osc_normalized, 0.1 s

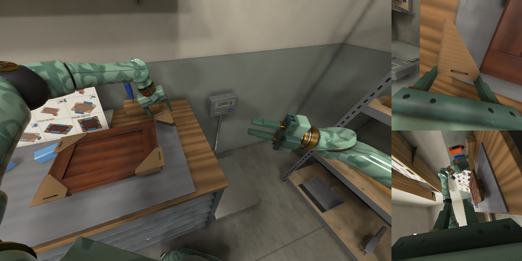R 478 -96 217, 9 100 0, -1 0 -100, 30. L 623 286 105, 15 -19 -97, -49 84 -25, 84. Base. Head 12 45. Camera 158 18 493, 69 15 -71, 21 -98 0

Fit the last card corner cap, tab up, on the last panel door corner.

[0.000, 0.000, 0.000, 0.000, 0.000, 0.000, 0.45, -0.001, 0.012, -0.011, 0.014, 0.012, 0.000, -0.43, 0.000, 0.000, 0.000, 0.000, 0.000]
